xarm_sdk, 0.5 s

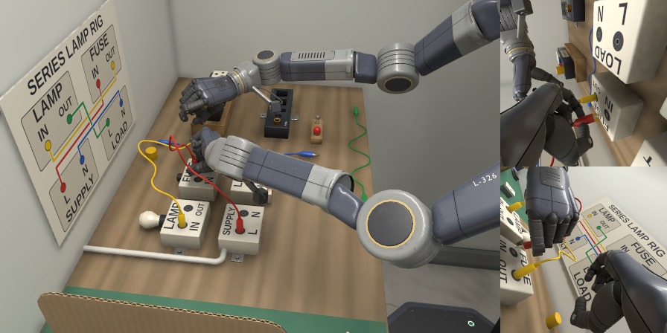R 735 -195 118, 69 25 -68, 33 73 60, 15, tips 17 26 106, 17 68 108, 6 44 74, -10 40 67, -21 39 60. L 703 -92 77, 78 -15 -61, 19 98 0, 0, tips 18 -37 105, 19 -59 107, 6 -45 63, -10 -43 56, -22 -42 51. Base. Camera 467 650 698, 11 -77 -63, -99 -13 -1
right.set_servo_cartesian([735.0, -195.5, 117.6, 138.2, 24.9, 135.1])
right.set_gripper_position(135)
right.move_thumb(17.1, 25.8, 106.3)
right.move_index(17.1, 68.4, 107.6)
right.move_middle(6.4, 43.7, 74.5)
right.move_ring(-9.8, 39.9, 66.5)
right.move_little(-21.0, 38.9, 59.9)
left.set_servo_cartesian([703.4, -92.4, 77.0, 179.9, 52.2, 169.2])
left.set_gripper_position(0)
left.move_thumb(17.6, -37.2, 105.5)
left.move_index(18.9, -59.2, 107.0)
left.move_middle(6.2, -44.7, 62.6)
left.move_ring(-10.5, -43.1, 55.8)
left.move_little(-22.0, -41.9, 50.9)
base.move(0.0, 0.0, 0.0)

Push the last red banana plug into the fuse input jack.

right.set_servo_cartesian([735.1, -195.6, 117.4, 138.2, 24.9, 135.1])
right.move_index(17.3, 68.0, 108.3)
right.move_middle(6.4, 43.7, 74.6)
right.move_ring(-9.8, 39.8, 66.4)
right.move_little(-20.7, 38.8, 60.0)
left.set_servo_cartesian([703.8, -94.6, 75.1, 180.0, 52.2, 169.3])
left.move_thumb(20.8, -58.3, 91.0)
left.move_index(22.3, -39.4, 94.0)
left.move_middle(6.2, -44.5, 63.3)
left.move_ring(-10.2, -42.7, 55.7)
left.move_little(-21.4, -41.6, 50.4)
